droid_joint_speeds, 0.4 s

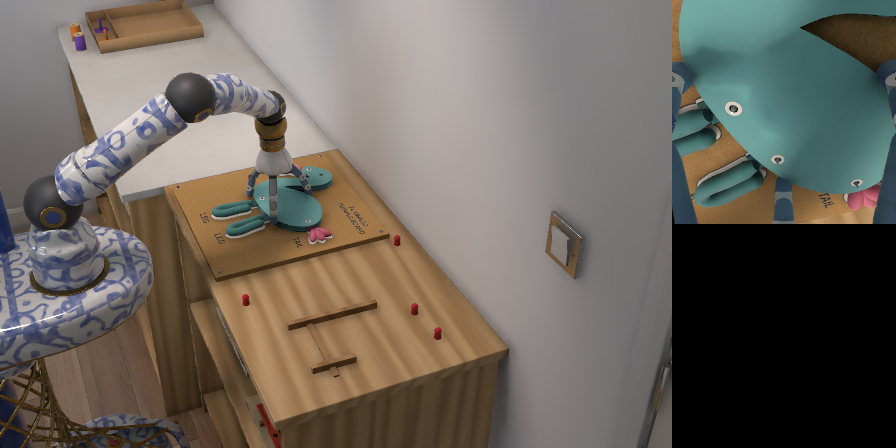R joints 8 54 44 85 -43 58 102, 568 169 33, 1 -2 -100, 58 -82 2, 142, tips 0 -81 146, 73 42 145, -71 40 146. Torso joints 518. Base. Camera 45 -1510 1151, 31 77 -56, 92 -38 -2

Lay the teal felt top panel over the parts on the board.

[0.00, 0.01, -0.01, 0.00, -0.01, -0.01, 0.00, 0.05, -0.005, -0.005, 0.000, 0.037, 0.013, -0.011, -0.029, 0.002, -0.007, 0.000, 0.000, 0.000, 0.000]
